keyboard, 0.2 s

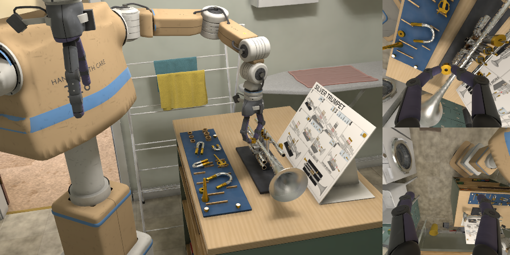R -200 215 596, 0 100 0, -17 0 99, 126, tips 0 -74 146, 0 74 147. L 174 604 1117, 0 100 0, 75 0 66, 17, tips 0 17 145, 0 -17 146. Base. Camera 784, -3 44 90, 100 6 0

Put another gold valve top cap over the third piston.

R> w1 L> d28 r25 w29 q6 x15
